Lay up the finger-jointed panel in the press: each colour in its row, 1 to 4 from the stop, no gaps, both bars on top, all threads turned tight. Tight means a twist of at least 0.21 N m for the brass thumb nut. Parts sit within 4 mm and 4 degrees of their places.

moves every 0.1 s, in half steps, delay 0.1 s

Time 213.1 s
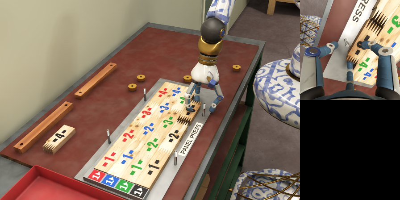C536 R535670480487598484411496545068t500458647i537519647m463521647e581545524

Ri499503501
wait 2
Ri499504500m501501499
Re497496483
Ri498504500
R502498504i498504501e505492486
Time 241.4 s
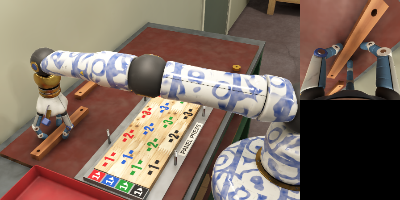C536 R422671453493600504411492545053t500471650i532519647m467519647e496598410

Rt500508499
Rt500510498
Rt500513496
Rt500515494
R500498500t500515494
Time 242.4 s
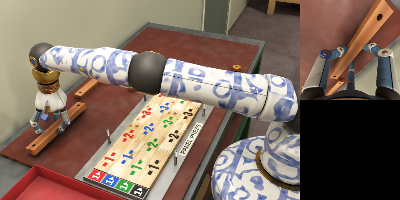C536 R421666453493600504411492545050t500483648i533525647m467525647e496596410

R502444501502500501500
R502466501
hold
hold
hold
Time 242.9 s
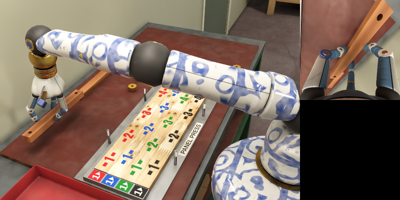C536 R422655453492600504411491545050t500484648i533525647m467525647e497590409

hold
R518482496500488500500
R541466488500472500500
R575470476500450500500e528396431
R605488465498432499500
R621498460498424496500
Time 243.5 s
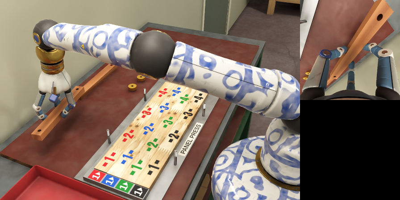C536 R430651451491600503404490527050t500484648i533525647m467525647e500578400

R624498460498422496500
R623498461498420499500
R623498461497420500500
R623498461497420500500e578418505
R621498460497420500500
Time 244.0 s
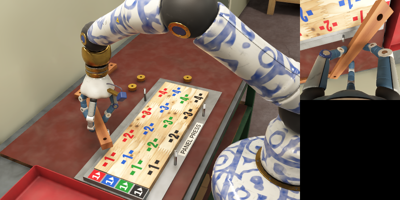C536 R461651440491599495409490459050t500484647i533525647m467525647e516552391

R622498463498422503500
R613500464498426503500
R579518476498448503500
R541534488497472500500
R514528498498488499500
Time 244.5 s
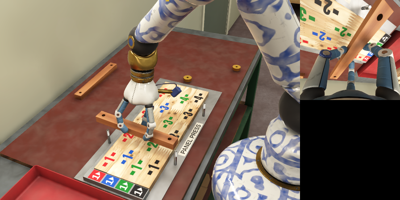C536 R490653431492599488452486414050t500484647i533525647m467525647e535536394

hold
hold
hold
R500504500
R500510500497502500500
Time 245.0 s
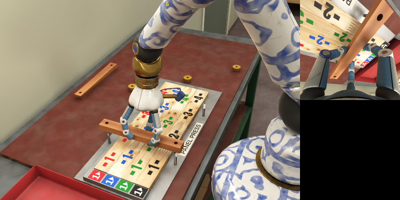C536 R491656430494599487456485411050t500484647i533525647m467525647e534537396

R500512500
R500510500
R500508500499500502500
R500508500
hold
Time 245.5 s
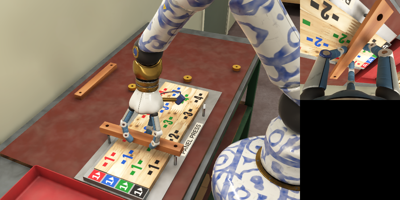C536 R491659430493599485456484412050t500484647i533525647m467525647e532538397

hold
hold
R502508501
R500516500
R500520500
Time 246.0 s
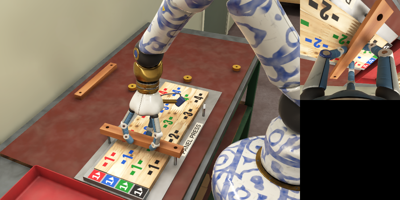C536 R491661430493599485456483412050t500484647i533525647m467525647e531539397

R500520500
R502520501
R500518500
R500510500
hold
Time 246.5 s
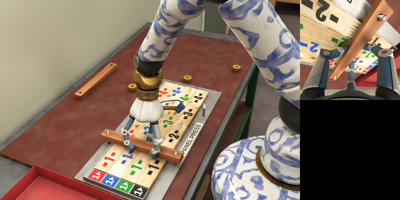C536 R491666430493599485456483412050t500484647i533525647m467525647e528542398

hold
hold
R498500499t500503500i500497500m500497500
R498500496t500501500i500500501m501500500
R498498496t500499500i501500500m499501500
R496500495t500499499i502501500m498501500
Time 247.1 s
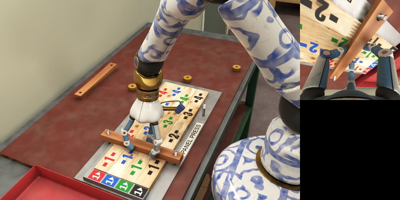C536 R491666430493599485456483412051t500482648i533526647m467526647e528542398

R498500493t500498499i503501499m497501500
R498496493t500498499i503501500m497501500
R498480496t500489499i508502500m492502500
R498460499t500480498i510501500m490501500
R500448500t500479498i507499500m493499500
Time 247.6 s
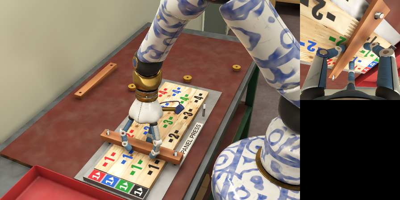C536 R491665429493599485456483412062t500476648i537527647m463527647e529541397

R501450498t500490499i502498499m498498499
R502470501i499497499m501497499
Rt500502501i497497500m503497500
R500498500i497498500m503497500
Rt500501500i496498500m504497500
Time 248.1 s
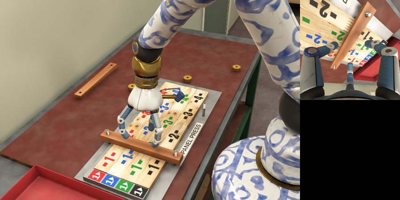C536 R491655429493599485456483412077t500458646i542525646m458525647e535537395

R500500500i496498500m504497500
Ri496497500m504498500
R498500503t500502500i499499500m501499500
R475500521503518500500t500505500i496497500m504498500
R441500546504540501500i496498500m504498500
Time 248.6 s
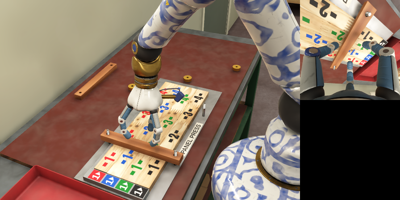C536 R490655429493599485456483412068t500460646i537522646m463521647e534537395

R414502566505556504500t500504500i496498500m504498500
R406502577506564505500i496498500m504497500
R402502582505566506500i496498500m504498500e439554515
R401502581504566508500t500503499i495497499m505497499
R401504581502566511500t500500501i499499500m501500500
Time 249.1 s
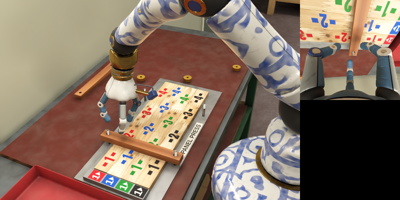C536 R470656446486599494420485441056t500466646i532519647m468518647e520548397

R399502580502568514500t500499500i499499500m501500500
R400502583501568516500
R400502583501566516500
R401504581498566516500
R401502581496564519500
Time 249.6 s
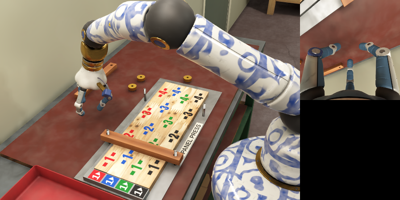C536 R444656467477597506403477495053t500465646i530517646m471517646e505567404

R409502577497560520500
R419502570497552520500
R446502543498534513500
R477500518
hold
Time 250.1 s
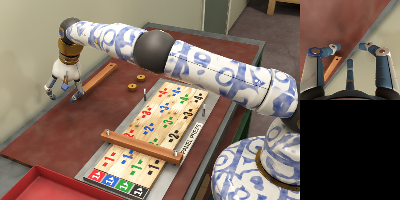C536 R423657485470594515415467541053t500465646i530517646m471517646e500589419

R499496502500500503500
hold
hold
hold
B500496500
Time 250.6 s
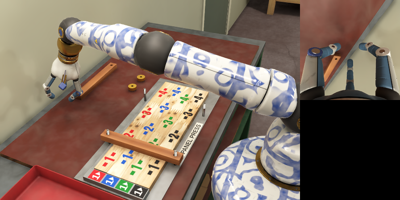C536 R422657485469594516416465542053t500465646i530517646m471517646e500589420

B500486500
R502500501 B500473500
B500461500
B500453500
B499447500
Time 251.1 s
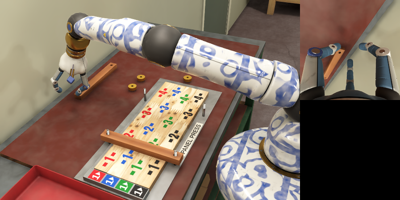C536 R428657496469594516416465542053t500465646i530517646m471517646e504589428

B499444500
B500444500
B500448500
B500454500
B500463500
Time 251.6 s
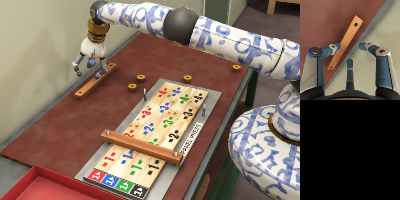C536 R439657519469594516416465542053t500465646i530517646m471517646e517589453

B500474500
B500486500
hold
hold
hold
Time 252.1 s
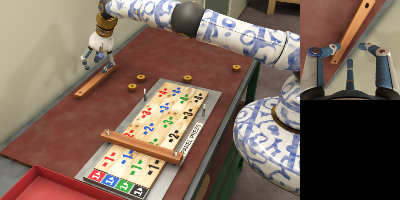C536 R444657530469594515416465542053t500465646i530517646m471517646e522589464

hold
Rt500501500
Rt500504502
Rt500506501
Rt500514495
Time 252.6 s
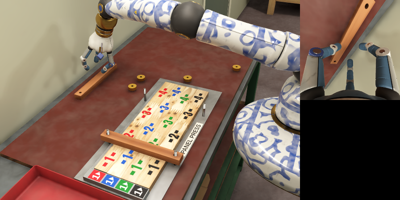C536 R444657530469594516416465542051t500468647i530517646m471517646e522589464

Rt500515494
Rt500515494
Rt500514492
Rt500513492
Rt500511493
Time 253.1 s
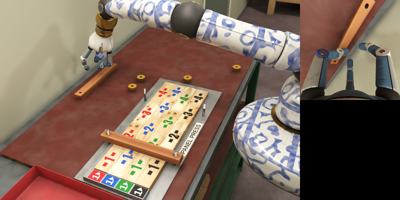C536 R444657530469594516416465542038t500488639i530517646m471517646e522589464

Rt500509495
Rt500508496
Rt500508496
Rt500507496
R499504502t500507495
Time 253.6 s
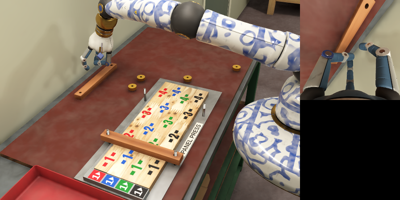C536 R444657530469594516416465542032t500504630i530517646m471517646e522589464

R490524507t500509488
R482548511t500509492
R486560509t500508492
R495556504500500503500t500508492
R499544502t500508491
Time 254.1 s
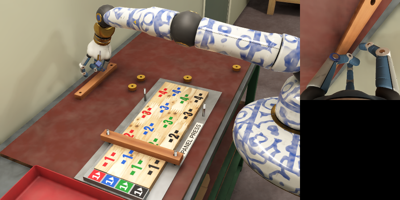C536 R442667532469594516416466542042t500518618i530517646m471517646e522597469

R500534500t500507491
R502518501500500500500
R505504496500500497500t500502496
R516498492496500492500t500501497
R527496487492500487500t500501497
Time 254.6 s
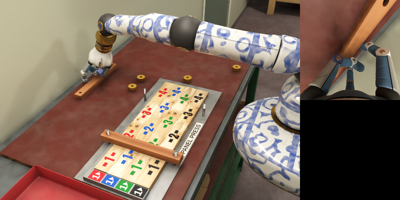C536 R442672531470594515416466542047t500526607i530517646m471517647e521600468

R532496486492500484500t500501497
R532496484492500484500t500501497
R532496484492500484500t500500497
R535494483492500484500t500500497
R532496484493500482500
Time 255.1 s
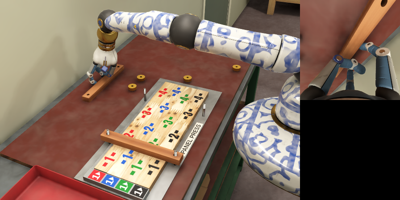C536 R450672528481598509412479544048t500527602i530517646m471518647e521599468

R529496484493500485500t500501499
R515498493495500489500t500501501
R500492500
R495478504t500500502
R497460500t500500501
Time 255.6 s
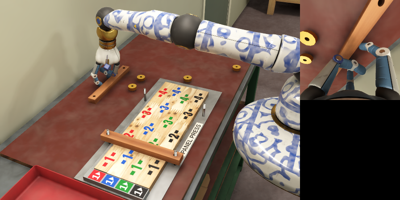C536 R455670525492600505411490544049t500528601i530517646m471518647e522600469

R496448485
R493448475
R495466479
hold
R500498500
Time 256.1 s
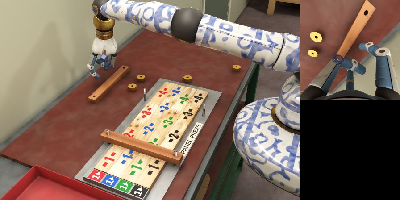C536 R454660521491600505411490544049t500528602i530517646m471518647e522594467

hold
R500500500t500489518i491495500m508495500
R500504500t500455540i496498500m503497500
R500508500t500444538i503502500m497501500
R500510500t500451523i508504500m493504500
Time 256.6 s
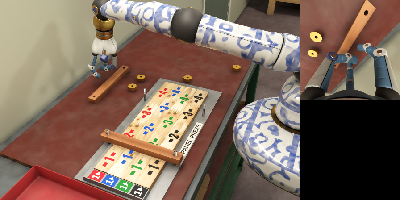C536 R454660522491600505411490544024t500502633i525514646m474515647e522594467

R500510500t500473507
R499510502t500488502i503502500
R500510500
R500510500
R500510500t500499500
